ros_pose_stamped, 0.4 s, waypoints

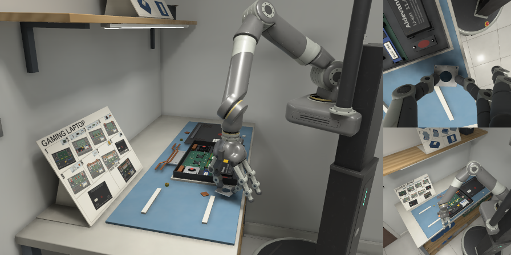R 173 511 53, 0 0 -100, -99 -13 0, 35, tips 0 -30 176, 30 107 171, 0 28 178, -30 106 171. Base. Camera -390 1315 593, 64 -70 -32, -73 -68 2
pose: {position: {x: 0.1732, y: 0.5112, z: 0.0527}, orientation: {x: -0.751, y: 0.660, z: 0.002, w: 0.001}}
gripper: {position: 0.0346}
thumb: {thumb_x: 0.0000, thumb_y: -0.0297, thumb_z: 0.1757}
index: {index_x: 0.0303, index_y: 0.1068, index_z: 0.1707}
middle: {middle_x: 0.0000, middle_y: 0.0282, middle_z: 0.1783}
ring: {ring_x: -0.0303, ring_y: 0.1058, ring_z: 0.1713}
base: {forward: 0.0000, left: 0.0000, turn_left: 0.000}

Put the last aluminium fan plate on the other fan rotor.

pose: {position: {x: 0.1731, y: 0.5112, z: 0.0544}, orientation: {x: -0.752, y: 0.660, z: 0.002, w: 0.001}}
gripper: {position: 0.0199}
thumb: {thumb_x: 0.0000, thumb_y: -0.0171, thumb_z: 0.1718}
index: {index_x: 0.0303, index_y: 0.0990, index_z: 0.1746}
middle: {middle_x: 0.0000, middle_y: 0.0091, middle_z: 0.1715}
ring: {ring_x: -0.0303, ring_y: 0.1000, ring_z: 0.1740}
